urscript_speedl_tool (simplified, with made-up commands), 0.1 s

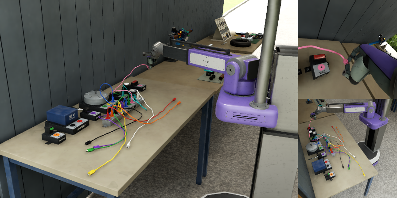R 11 639 2235, -9 99 14, -19 -15 97, 0, tips 17 37 103, 19 60 104, 7 32 70, -8 29 63, -17 31 56. Base. Camera 805, 0 37 93, 100 -1 0

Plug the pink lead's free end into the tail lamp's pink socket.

speedl(in_tool([-0.094, -0.054, 0.128, -0.09, -0.92, -1.02]), a=5)
rq_move(255)
set_thumb([0.001, 0.015, -0.020])
set_index([0.008, -0.021, -0.015])
set_middle([0.000, 0.000, 0.000])
set_ring([0.000, 0.000, 0.000])
set_little([0.000, 0.000, 0.000])
set_base([0.000, 0.000, 0.00])
